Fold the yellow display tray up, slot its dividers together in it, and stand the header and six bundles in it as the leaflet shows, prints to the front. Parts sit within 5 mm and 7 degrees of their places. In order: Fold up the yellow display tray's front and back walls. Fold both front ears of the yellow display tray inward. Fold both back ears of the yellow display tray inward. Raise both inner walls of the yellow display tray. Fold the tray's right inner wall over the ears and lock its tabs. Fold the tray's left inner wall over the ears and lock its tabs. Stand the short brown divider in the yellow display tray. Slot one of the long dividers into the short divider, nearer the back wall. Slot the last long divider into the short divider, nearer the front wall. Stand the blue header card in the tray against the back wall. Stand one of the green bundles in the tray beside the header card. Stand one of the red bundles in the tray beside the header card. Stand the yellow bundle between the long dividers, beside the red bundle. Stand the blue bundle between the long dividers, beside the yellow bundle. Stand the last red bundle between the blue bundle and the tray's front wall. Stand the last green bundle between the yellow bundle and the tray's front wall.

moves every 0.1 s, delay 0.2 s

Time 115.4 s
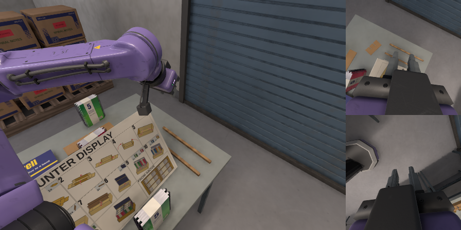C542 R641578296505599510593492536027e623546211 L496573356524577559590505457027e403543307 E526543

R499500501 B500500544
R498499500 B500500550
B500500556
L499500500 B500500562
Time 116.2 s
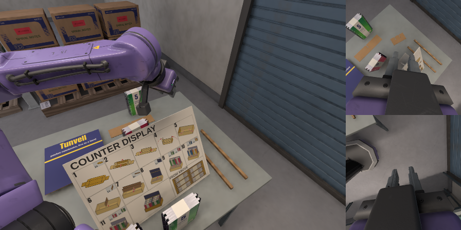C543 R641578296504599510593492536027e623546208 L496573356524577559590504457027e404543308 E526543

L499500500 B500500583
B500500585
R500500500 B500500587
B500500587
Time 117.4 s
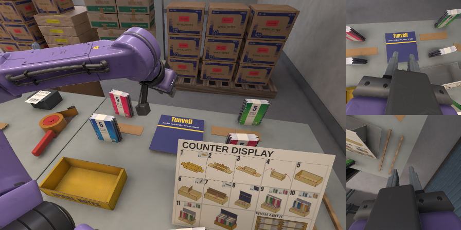C543 R641578297504599509593492537027e623546208 L496573356524577559590504457027e404543308 E526543

B500500561
B500500555
B500500548
R500500499 L501500500 B500500541
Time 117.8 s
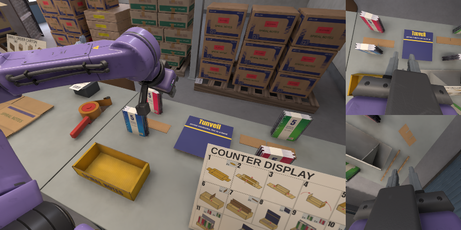C543 R641578297504599509593492537027e623546209 L496573356524577559590504457027e403543307 E526543

B500500534
R501500498500501500500 B500500527
L501499499 B500500519
B500500511
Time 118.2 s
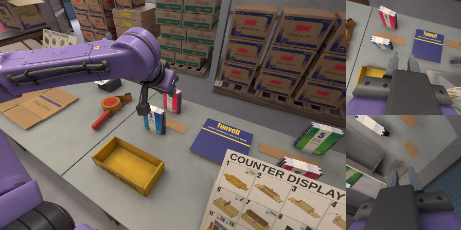C543 R641578297505599509593492537027e623546211 L496574356524577559590504457027e402543306 E526543

R501500499 L502499499
hold
R501500499 L501500500
hold
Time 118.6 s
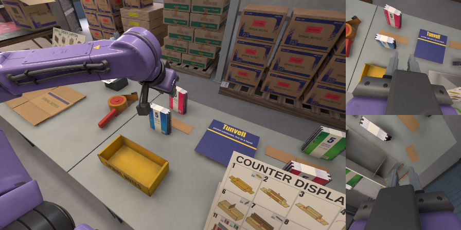C543 R641578296505599509593492536027e623546212 L496573356524577559590504457027e402543305 E526543

hold
hold
hold
hold
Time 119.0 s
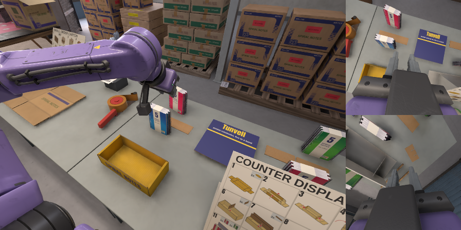C543 R641578296505599509593492536027e623546212 L496573356524577559590504457027e402543306 E526543

R507515498499498500540
R513531496499495500540
R520548494498493500536
R524556493498491501500
R527561492497491501500
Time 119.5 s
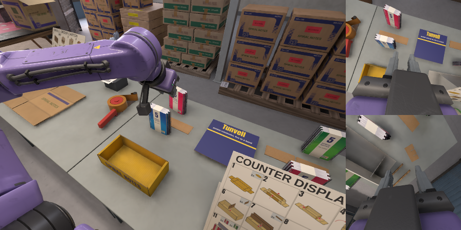C543 R643582296504600509592493538068e625548211 L496573356524577559590504457027e402543306 E526543

R527562492497491501500e509527498
R526561493497491500500
R526561492498491500500
R526561492498491500500
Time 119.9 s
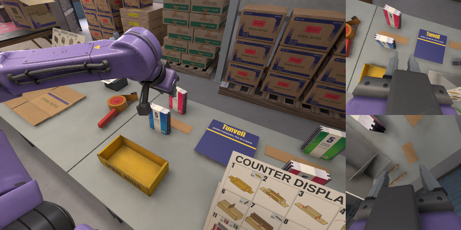C543 R651601294502600506588495548078e627556210 L496573356524577559590504457027e402543306 E526543

R527562492498491500500
R526562492498491501500
R526561493498491501500
R525557493498491500500e502521514
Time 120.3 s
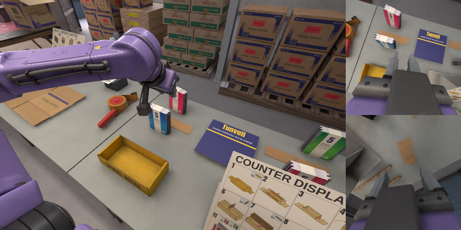C543 R660622291501600503582497557078e629563211 L496574356524577559590504457027e402543306 E526543

R522550494498492500500
R515533496
R507517498
hold
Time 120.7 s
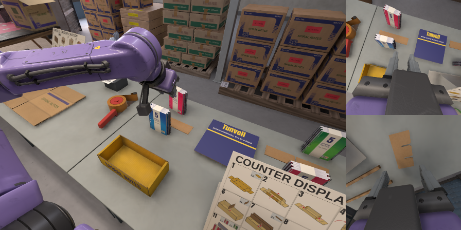C543 R668641289500600500576500565078e630569216 L496574356524577559590504457027e402543306 E526543

hold
hold
hold
R501513500
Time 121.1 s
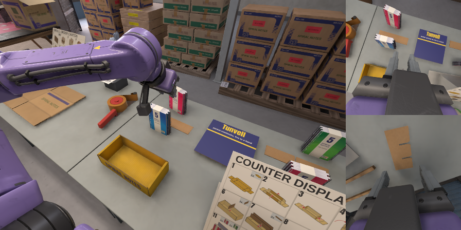C543 R670645288500600500575500566078e630571217 L496574356524577559590504457027e402543306 E526543

R500526500
R500535500
R499535501
R500529501
